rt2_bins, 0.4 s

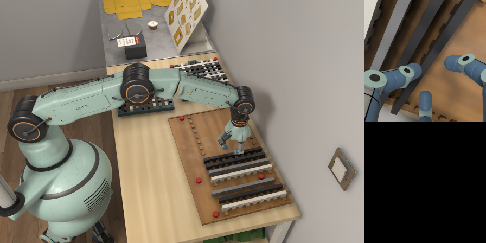R -580 -413 60, 0 0 -100, 73 -68 1, 39, tips 0 -14 147, 29 17 147, -29 17 146. Base. Camera -852 399 1073, 37 -59 -72, -85 -53 0

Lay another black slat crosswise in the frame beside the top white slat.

0 127 128 125 128 128 128 186 128 128 128 128 128 128 128 128 128 128 128 128
